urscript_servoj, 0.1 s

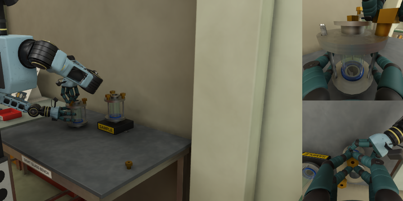R joints 55 12 -66 93 -125 105 158, 431 3 173, 0 0 -100, -2 100 0, 0, tips 19 -8 130, 19 7 130, -19 9 130, -19 -7 130. L joints 18 39 -67 89 -142 -16 -92, 469 22 74, 62 -77 -17, -78 -63 0, 84, tips 19 50 132, 19 -51 132, -19 -51 132, -19 50 132. Torso joints 841. Base. Camera -738 -1191 617, 84 48 -27, 50 -87 0
servoj([0.9532, 0.2106, -1.1447, 1.6303, -2.1791, 1.8302, 2.7574]) # right
rq_move(255) # right
set_thumb([0.019, -0.008, 0.130]) # right
set_index([0.019, 0.007, 0.130]) # right
set_middle([-0.019, 0.009, 0.130]) # right
set_ring([-0.019, -0.007, 0.130]) # right
servoj([0.3194, 0.6747, -1.1620, 1.5544, -2.4862, -0.2754, -1.6058]) # left
rq_move(62) # left
set_thumb([0.019, 0.050, 0.132]) # left
set_index([0.019, -0.051, 0.132]) # left
set_middle([-0.019, -0.051, 0.132]) # left
set_ring([-0.019, 0.050, 0.132]) # left
set_torso([0.841])
set_base([0.000, 0.000, 0.0000])

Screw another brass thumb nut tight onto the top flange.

servoj([0.9567, 0.2080, -1.1440, 1.6291, -2.1767, 1.8330, 2.7556]) # right
set_thumb([0.019, -0.009, 0.130]) # right
set_index([0.019, 0.008, 0.130]) # right
set_middle([-0.019, 0.010, 0.130]) # right
set_ring([-0.019, -0.008, 0.130]) # right
servoj([0.3189, 0.6773, -1.1614, 1.5578, -2.4846, -0.2718, -1.6046]) # left
rq_move(97) # left
set_thumb([0.019, 0.028, 0.132]) # left
set_index([0.019, -0.020, 0.131]) # left
set_middle([-0.019, -0.023, 0.131]) # left
set_ring([-0.019, 0.024, 0.131]) # left
set_base([0.000, 0.000, 0.0002])
